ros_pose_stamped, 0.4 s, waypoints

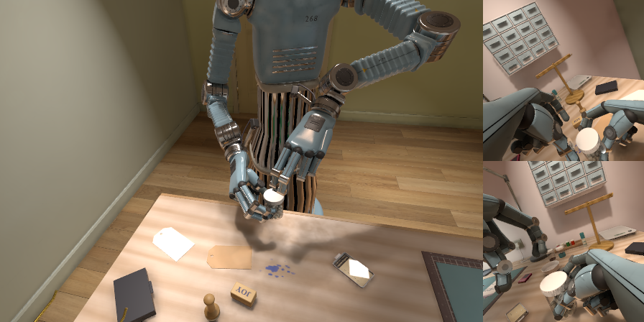R 539 -176 101, 38 77 -50, 90 -44 1, 37, tips 13 65 127, 27 118 128, 7 119 128, -10 64 58, -22 62 51. L 547 -141 184, -3 -16 -99, -79 61 -8, 65, tips 17 -49 128, 26 -130 128, 7 -130 127, -9 -62 66, -21 -60 59. Camera 1008 -287 591, -80 8 -60, 13 99 -5
right_pose: {position: {x: 0.5394, y: -0.1756, z: 0.1014}, orientation: {x: -0.734, y: -0.462, z: -0.425, w: 0.259}}
right_gripper: {position: 0.0375}
right_thumb: {thumb_x: 0.0127, thumb_y: 0.0649, thumb_z: 0.1265}
right_index: {index_x: 0.0266, index_y: 0.1185, index_z: 0.1278}
right_middle: {middle_x: 0.0072, middle_y: 0.1193, middle_z: 0.1279}
right_ring: {ring_x: -0.0095, ring_y: 0.0643, ring_z: 0.0576}
right_little: {little_x: -0.0216, little_y: 0.0623, little_z: 0.0510}
left_pose: {position: {x: 0.5467, y: -0.1406, z: 0.1844}, orientation: {x: 0.438, y: -0.895, z: 0.067, w: 0.047}}
left_gripper: {position: 0.0650}
left_thumb: {thumb_x: 0.0168, thumb_y: -0.0486, thumb_z: 0.1278}
left_index: {index_x: 0.0257, index_y: -0.1303, index_z: 0.1278}
left_middle: {middle_x: 0.0066, middle_y: -0.1298, middle_z: 0.1273}
left_ring: {ring_x: -0.0093, ring_y: -0.0620, ring_z: 0.0664}
left_little: {little_x: -0.0214, little_y: -0.0597, little_z: 0.0588}

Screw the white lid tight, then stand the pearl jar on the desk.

right_pose: {position: {x: 0.5221, y: -0.2124, z: 0.0907}, orientation: {x: -0.745, y: -0.445, z: -0.432, w: 0.244}}
right_gripper: {position: 0.0230}
right_thumb: {thumb_x: 0.0177, thumb_y: 0.0889, thumb_z: 0.1215}
right_index: {index_x: 0.0241, index_y: 0.0991, index_z: 0.1246}
right_middle: {middle_x: 0.0063, middle_y: 0.0995, middle_z: 0.1229}
right_ring: {ring_x: -0.0100, ring_y: 0.0645, ring_z: 0.0579}
right_little: {little_x: -0.0214, little_y: 0.0624, little_z: 0.0512}
left_pose: {position: {x: 0.5435, y: -0.1046, z: 0.1987}, orientation: {x: 0.544, y: -0.824, z: 0.139, w: 0.079}}
left_gripper: {position: 0.0652}
left_thumb: {thumb_x: 0.0168, thumb_y: -0.0479, thumb_z: 0.1277}
left_index: {index_x: 0.0253, index_y: -0.1302, index_z: 0.1278}
left_middle: {middle_x: 0.0061, middle_y: -0.1297, middle_z: 0.1273}
left_ring: {ring_x: -0.0096, ring_y: -0.0627, ring_z: 0.0710}
left_little: {little_x: -0.0204, little_y: -0.0607, little_z: 0.0619}
